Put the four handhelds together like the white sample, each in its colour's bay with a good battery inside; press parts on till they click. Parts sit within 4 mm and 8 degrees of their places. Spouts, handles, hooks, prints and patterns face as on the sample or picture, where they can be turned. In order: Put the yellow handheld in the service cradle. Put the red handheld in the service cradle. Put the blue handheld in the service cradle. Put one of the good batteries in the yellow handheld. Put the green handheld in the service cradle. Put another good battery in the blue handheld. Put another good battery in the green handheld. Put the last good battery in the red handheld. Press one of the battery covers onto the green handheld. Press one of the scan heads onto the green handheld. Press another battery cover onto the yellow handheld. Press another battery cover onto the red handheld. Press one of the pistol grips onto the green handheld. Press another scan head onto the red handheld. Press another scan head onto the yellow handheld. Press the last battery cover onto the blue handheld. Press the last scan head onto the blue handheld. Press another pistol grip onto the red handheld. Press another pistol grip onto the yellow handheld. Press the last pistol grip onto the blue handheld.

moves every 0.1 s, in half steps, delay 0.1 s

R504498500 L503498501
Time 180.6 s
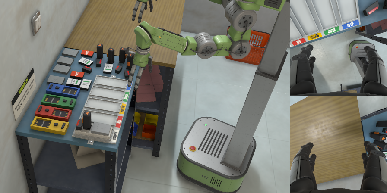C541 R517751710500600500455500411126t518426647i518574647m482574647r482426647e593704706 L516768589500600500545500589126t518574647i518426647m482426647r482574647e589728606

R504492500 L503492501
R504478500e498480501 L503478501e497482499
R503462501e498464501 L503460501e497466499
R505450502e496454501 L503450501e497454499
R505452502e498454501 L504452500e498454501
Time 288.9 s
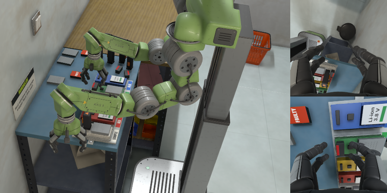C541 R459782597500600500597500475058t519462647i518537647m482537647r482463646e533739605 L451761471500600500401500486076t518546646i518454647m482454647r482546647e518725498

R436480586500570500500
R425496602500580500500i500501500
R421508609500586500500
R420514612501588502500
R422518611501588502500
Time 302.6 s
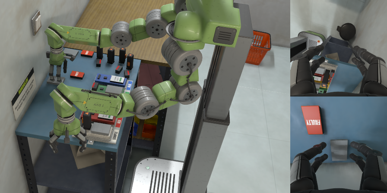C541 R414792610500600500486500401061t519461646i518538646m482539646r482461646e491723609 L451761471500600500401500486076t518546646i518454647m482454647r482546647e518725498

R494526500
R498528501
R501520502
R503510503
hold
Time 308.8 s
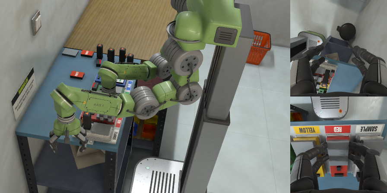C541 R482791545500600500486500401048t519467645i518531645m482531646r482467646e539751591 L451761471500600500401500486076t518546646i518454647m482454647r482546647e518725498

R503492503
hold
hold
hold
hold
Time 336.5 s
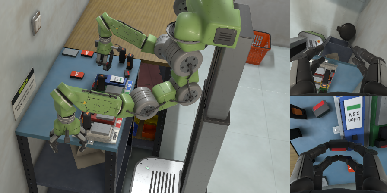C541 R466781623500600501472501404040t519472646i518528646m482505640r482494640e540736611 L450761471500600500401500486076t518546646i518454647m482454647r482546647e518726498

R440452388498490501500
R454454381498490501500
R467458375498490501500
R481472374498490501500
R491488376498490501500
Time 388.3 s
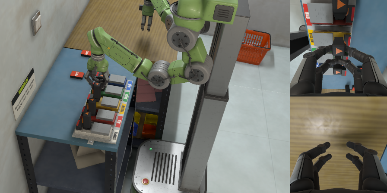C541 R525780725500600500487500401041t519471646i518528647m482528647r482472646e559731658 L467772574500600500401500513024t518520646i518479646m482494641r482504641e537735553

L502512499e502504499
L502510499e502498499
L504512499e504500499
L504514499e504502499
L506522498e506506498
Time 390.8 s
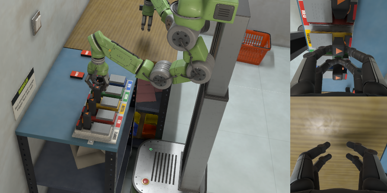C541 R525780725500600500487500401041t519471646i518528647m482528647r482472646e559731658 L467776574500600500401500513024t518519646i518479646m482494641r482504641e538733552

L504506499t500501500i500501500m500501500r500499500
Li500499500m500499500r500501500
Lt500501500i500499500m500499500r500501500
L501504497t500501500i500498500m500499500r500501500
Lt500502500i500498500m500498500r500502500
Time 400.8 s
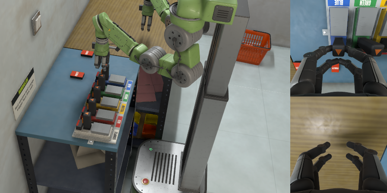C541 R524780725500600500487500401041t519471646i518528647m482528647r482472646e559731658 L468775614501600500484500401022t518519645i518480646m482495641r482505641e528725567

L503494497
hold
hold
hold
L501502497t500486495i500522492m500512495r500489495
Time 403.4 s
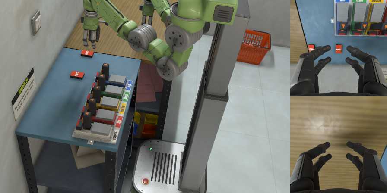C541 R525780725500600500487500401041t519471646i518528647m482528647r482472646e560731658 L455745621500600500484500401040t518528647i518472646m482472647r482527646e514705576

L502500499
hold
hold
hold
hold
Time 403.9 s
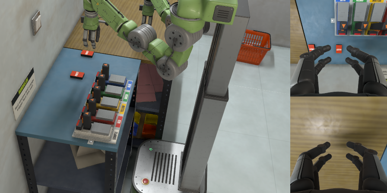C541 R525780725500600500487500401041t519471646i518528647m482528647r482472646e560731658 L455745621500600500484500401040t518528647i518472646m482472647r482527646e514705576

hold
hold
hold
hold
hold
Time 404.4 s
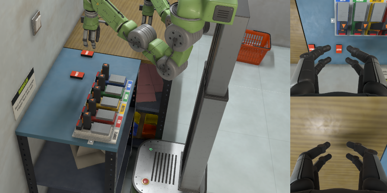C541 R525780725500600500487500401041t519471646i518528647m482528647r482472646e560731658 L455745621500600500484500401040t518528647i518472646m482472647r482527646e514705576

done
